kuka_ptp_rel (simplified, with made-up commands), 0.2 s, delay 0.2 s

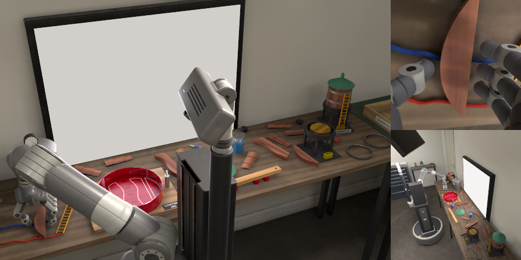R joints 29 50 -46 90 19 68 83, 354 -521 33, -4 1 -100, -99 13 5, 55, tips 0 -40 175, 30 38 178, 0 38 178, -30 38 178. Torso joints 681. Base. Camera 352 933 1226, -35 -78 -51, -91 40 1

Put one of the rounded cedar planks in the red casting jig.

GRIP(55.2)
